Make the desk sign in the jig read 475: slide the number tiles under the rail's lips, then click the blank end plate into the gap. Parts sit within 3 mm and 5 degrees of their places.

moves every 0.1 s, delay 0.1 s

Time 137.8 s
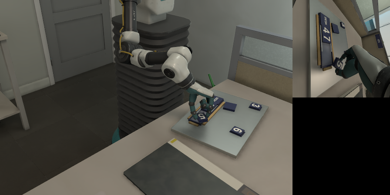C531 R553651471511594469595499531020t515520624i515566625m506544567r490541560l479541554e482617541

R496498517503466501500
R497499514503473501500
R498501512502479502500
R499503508501486502500i501494498
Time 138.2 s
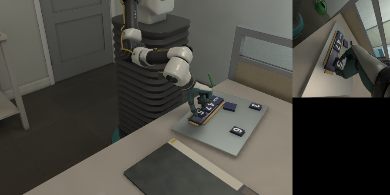C531 R551651479523596482567498574020t515520624i515567626m506544566r490541559l478541554e487611535

R500506505501493501500t500506500i501494499m500500501
R500507503501497500500l501500501
R500505501t500506499r500500501
R500502501m500500501
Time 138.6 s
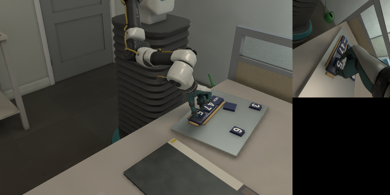C531 R551654481523596485559498580020t514520625i516567626m506544567r490541559l478541554e489611534

hold
hold
hold
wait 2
R500500501
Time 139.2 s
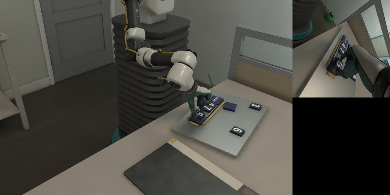C531 R551655481523596485559498580020t514520624i516567626m506544568r490541560l479541555e490611534

R500501502
R500503502500501499500
R501504502
R501503501501501499500
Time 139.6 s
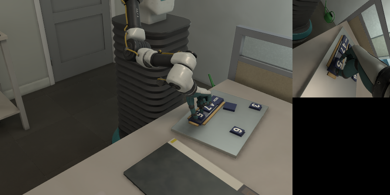C531 R551656481524596486560497580020t514520624i516567626m506544568r490541560l479541555e490611535

R503500501500500499500
R502499501499500498500
R501500501498500497500
R498501502496500495500
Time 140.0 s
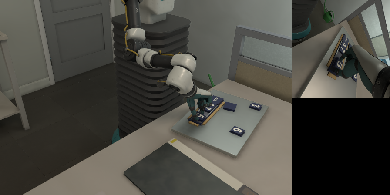C531 R552657481526595485560496580020t514520624i516567626m506544568r490541560l479541555e490612535

R498501503494500493500
R497501503495500494500
R499500502497500496500
hold
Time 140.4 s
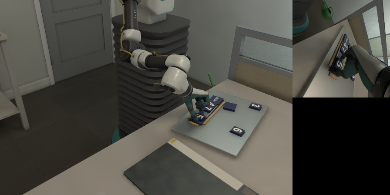C531 R552658481533592479560496580020t514520624i516567626m506544568r490541560l479541555e484614537

R500499501499500499500
hold
R499499501500500499500
Rt502505499i500494498
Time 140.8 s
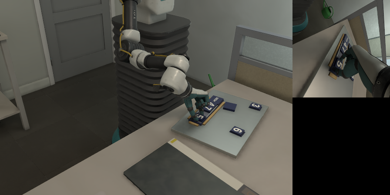C531 R552658481535591478560497580020t514520624i516567626m506544568r490541560l479541555e483614538

hold
hold
hold
hold
R500498502499499501500t501503500i500497499
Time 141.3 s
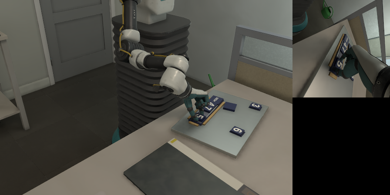C531 R552658481535591478560496580020t514520624i515567625m506544568r490541560l479541555e482614537

R501498502498499501500t500500501i500500501
R501497502501499500500t500498500i500502500
R501497502504500497500t499496500i500504500
R501496501508500494500t500497499
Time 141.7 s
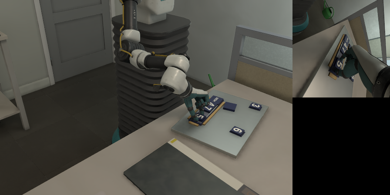C531 R552658481536591480559495581023t514518624i515569626m506544568r490541560l479541555e483614537

R500495501511500491500i500505500m500500501r500500501l500500501
R501495502511500491500t501500500i500504500m500500502
R502495504510500493500t501502501m500500503r500500502l500499502
R504496508506500496500t501503501r500500502
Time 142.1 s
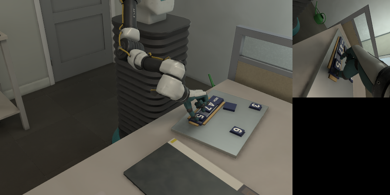C531 R553657482545589492558478579027t514516624i515574626m506544569r490541561l479540555e482611534

R506498511503500498500t501503500
R509499513r500499501
R509499514
R508499512
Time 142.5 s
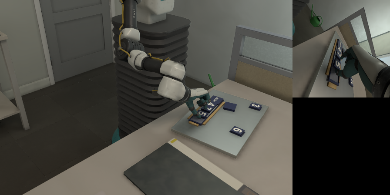C531 R556656486548588496557473578025t514520624i515575626m506544571r490541563l479540557e482612535

R506498509
R504498507t501499500
hold
R501499503
